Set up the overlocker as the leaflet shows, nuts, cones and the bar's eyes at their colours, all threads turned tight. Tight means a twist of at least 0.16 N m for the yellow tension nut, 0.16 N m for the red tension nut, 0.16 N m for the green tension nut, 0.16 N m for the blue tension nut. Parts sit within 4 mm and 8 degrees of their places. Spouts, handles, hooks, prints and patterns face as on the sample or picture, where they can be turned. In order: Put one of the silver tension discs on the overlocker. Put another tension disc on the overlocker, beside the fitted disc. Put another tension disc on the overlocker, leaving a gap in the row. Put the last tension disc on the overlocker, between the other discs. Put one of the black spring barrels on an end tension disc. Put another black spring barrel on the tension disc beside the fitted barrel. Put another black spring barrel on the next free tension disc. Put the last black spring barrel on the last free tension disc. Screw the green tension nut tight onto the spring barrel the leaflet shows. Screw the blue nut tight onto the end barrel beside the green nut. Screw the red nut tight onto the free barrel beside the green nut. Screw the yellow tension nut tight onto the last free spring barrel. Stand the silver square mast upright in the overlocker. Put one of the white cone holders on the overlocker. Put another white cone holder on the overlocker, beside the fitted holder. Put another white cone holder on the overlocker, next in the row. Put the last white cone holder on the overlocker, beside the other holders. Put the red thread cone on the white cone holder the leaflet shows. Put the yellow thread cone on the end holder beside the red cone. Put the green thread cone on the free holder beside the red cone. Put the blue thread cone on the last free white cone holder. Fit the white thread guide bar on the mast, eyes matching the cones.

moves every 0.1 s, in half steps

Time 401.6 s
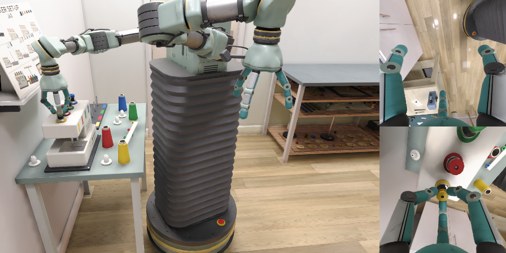C528 R377613489500600500599500489020t500481646i515508646m484509647e400559556 L545566410500600500453500588142t500582647i571459647m429459647e482523432

R500498504500644500500t500513494i484492491m516490490
R502496504500646500500e501474497
R502496506500646500500
R502496506500646500500
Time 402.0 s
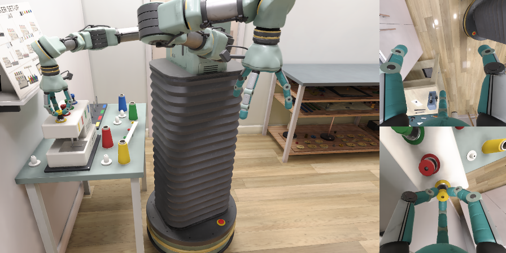C528 R377613489500600500560500420019t500482646i515508646m485508646e399555556 L545566409500600500453500588142t500582647i571459647m429459647e482523432

R502496506500646500500m515491492
R502496506500646500500
R502496506500646500500
R502496504500646500500
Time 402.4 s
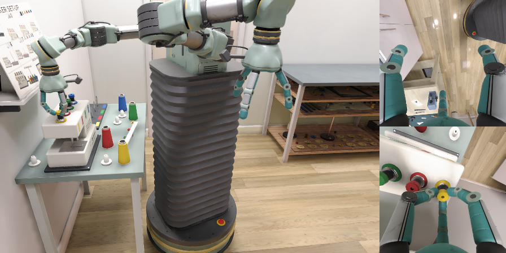C528 R377613489500600500482500402019t500482646i515509646m485509646e399551556 L545566409500600500453500588142t500582647i571459647m429459647e482523432

R502496504500644500500e506474489 Le496504502
R502496504500644500500
R502496504498646501500
R502496504500646500500
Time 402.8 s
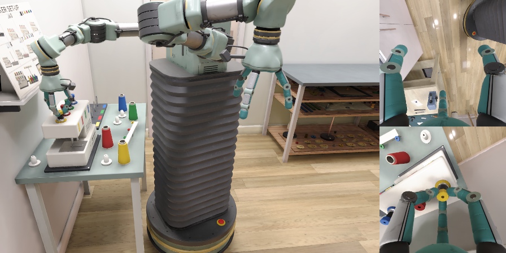C528 R377613489500600500416500446019t500482646i515509646m485508646e399547556 L545566409500600500453500588142t500582647i571459647m429459647e482523432

R502496504500646500500
R502496504500646500500
R503496503500646500500e512472487
R503496503501646502500
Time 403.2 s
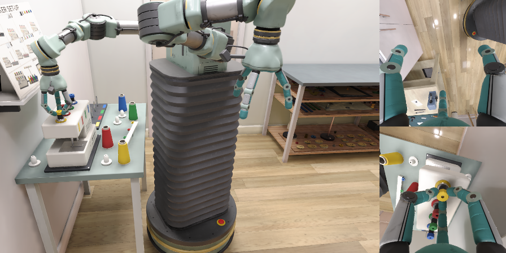C528 R377613489500600500403500525019t500482646i515508646m485508646e400543555 L545566409500600500453500588142t500582647i571459647m429459647e482523432

R502496504500644500500
R502496504500638500500
R502496504498600501500
hold
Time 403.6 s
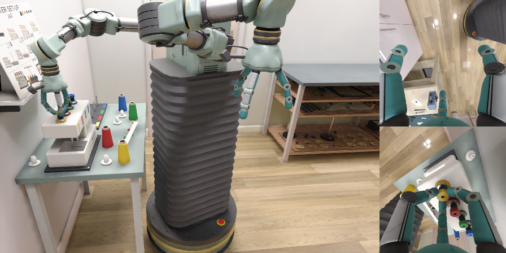C528 R377613489500600500443500582019t500482646i515509646m485508646e402538554 L545566409500600500453500588142t500582647i571459647m429459647e482523432

Rt500509496i487493493m514493493
R502496504500504500500t500507497i489494495m511495495
hold
Ri489494494
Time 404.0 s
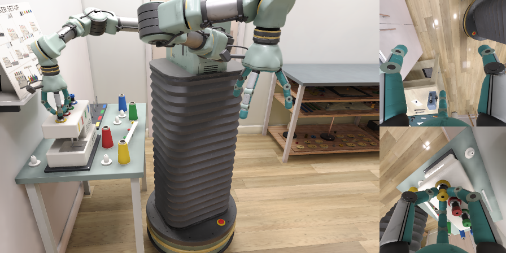C528 R377613489500600500446500584019t500482646i515509646m485509647e402537554 L545566409500600500453500588142t500582647i571459647m429459647e482523432

hold
Rt500504498i494497497m506497497
Rt500499500i500500501m500499500
R502496504500474500500t500498500i501501500m499501500
R502498504500430500500t500497500i502501500m498501500
R502498504500388500500t500497500i503502500m498502500
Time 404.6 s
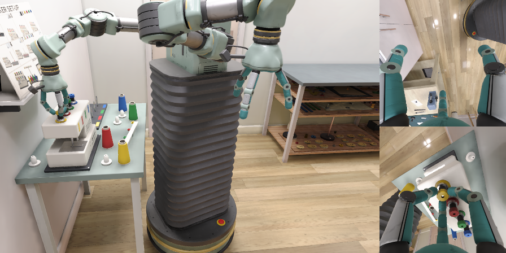C528 R377613489500600500430500572024t500479646i517510647m482510647e401538554 L545566409500600500453500588142t500582647i571459647m429459647e482523432

R502498504500364500500t500499500i503501500
R502498504500358500500m499501500
R502498506500356500500t500499500m498501500e497528499
R502498506500354500500i501501500
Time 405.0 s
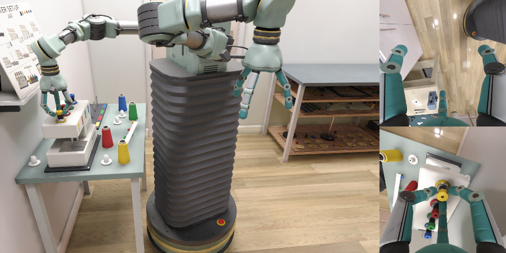C528 R377613489500600500400500500028t500478646i519511647m481511647e400543555 L545566409500600500453500588142t500582647i571459647m429459647e482523432

R504498505500354500500
R503498503500354500500
R502498504500354500500
R502498504500354500500
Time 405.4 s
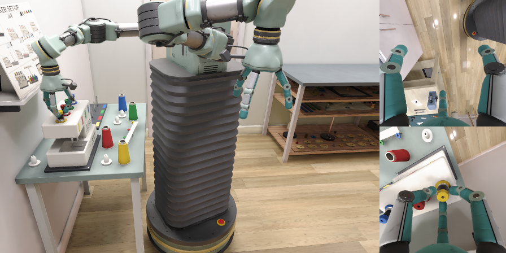C528 R377613489500600500432500426030t500477646i520512647m480512647e399547556 L545566409500600500453500588142t500582647i571459647m429459647e482523432

R500498504500354500500
R502496504500354500500
R502496504500354500500
R502496504500354500500
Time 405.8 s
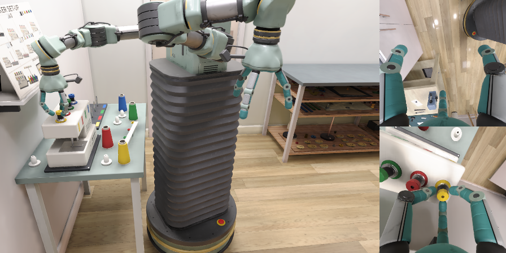C528 R377613489500600500508500400030t500477646i520512647m480512647e399552557 L545566409500600500453500588142t500582647i571459647m429459647e482523432

R502498504500354500500e506518493
R502498504500356500500
R503498503500356500500
R503496503500354500500
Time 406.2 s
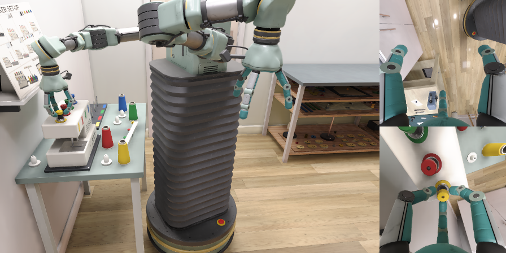C528 R377613489500600500578500438030t500477646i520512647m480512647e399555556 L545566409500600500453500588142t500582647i571459647m429459647e482523432

R503496503500354500500
R502496504500354500500
R502498504500354500500
R502498504500378500500
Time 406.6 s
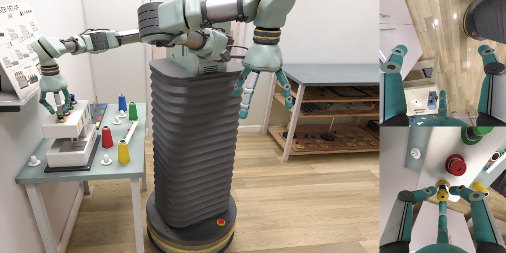C528 R377613489500600500599500515030t500477646i520512647m480512647e400559556 L545566409500600500453500588142t500582647i571459647m429459647e482523432

R502498504500422500500
hold
hold
hold
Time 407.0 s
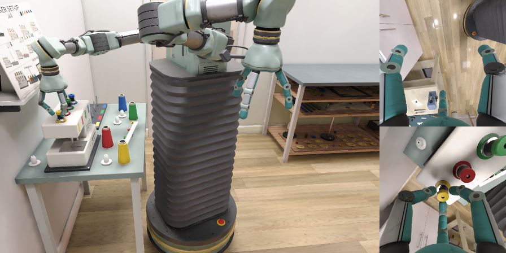C528 R377613489500600500592500538030t500477646i520512647m480512647e400560555 L545566409500600500453500588142t500582647i571459647m429459647e482523432

hold
R503496503498502501500t500503501i496497500m504497500
R503494503t500504501i495497500m505497500
R504494505498504501500t500505501i495497500m505497500
R502494506500512500500t500506500i495497500m506497500
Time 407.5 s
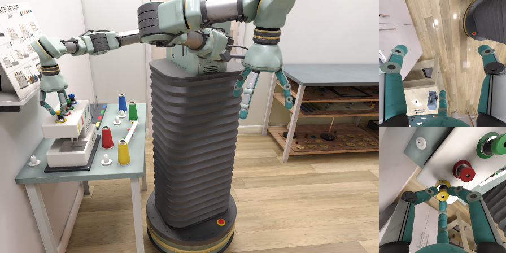C528 R377613489500600500593500537022t500480648i517510647m484509647e400560556 L545566409500600500453500588142t500582647i571459647m429459647e482523432

R502496504500548500500t500501499i499499499m506497499
R502496504500590500500t500506497i493496497m507496497
R502498504500626500500t500511495i487493493m512493493
R502496506500640500500t500512495i486493493m511493493
